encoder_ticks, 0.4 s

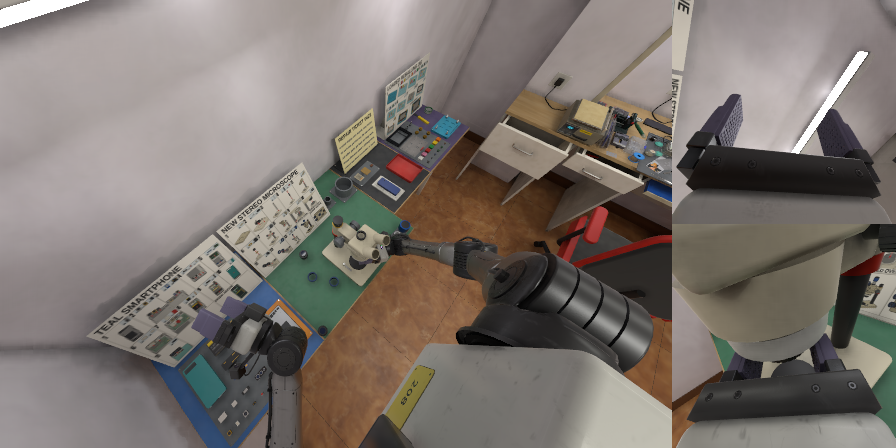R joints -2 36 -33 50 -16 69 -146, 338 -337 109, 58 82 -5, 82 -58 0, 56. L joints -1 8 -46 121 96 65 -3, 425 89 458, 94 31 16, -25 28 93, 94. Torso joints 604. Base. Camera 203 -47 971, 31 -34 -89, -74 -68 0
2027,2458,1673,2613,1868,2835,391,56,2034,2140,1528,3423,3145,2786,2018,94,604,0,0,2048

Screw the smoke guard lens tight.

2020,2454,1674,2629,1866,2821,389,56,2034,2141,1529,3425,3146,2786,2017,94,604,0,0,2048
